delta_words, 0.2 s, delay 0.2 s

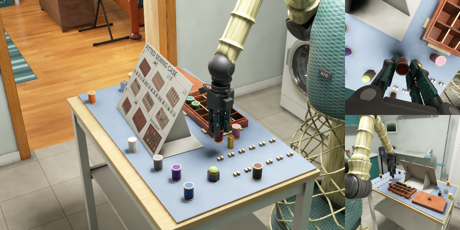R 138 916 1445, -1 100 0, 83 1 56, 30. Base. Camera 1032, -1 51 86, 100 3 0

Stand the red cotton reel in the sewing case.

R right 2 up 11 away 93 cw 4 tipright 1 close 5 B500500500
